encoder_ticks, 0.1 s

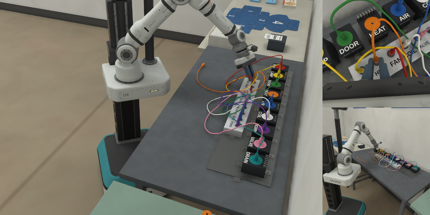R joints -74 36 97 -53 33 90, 329 598 89, 52 25 -82, 44 -90 0, 12. Torso joints 479. Base. Camera 1651 -252 994, -78 21 -59, 26 96 0
1204,2463,3151,1450,2421,3073,12,479,0,0,2048

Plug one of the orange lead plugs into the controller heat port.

1204,2472,3154,1435,2414,3090,0,479,0,0,2048
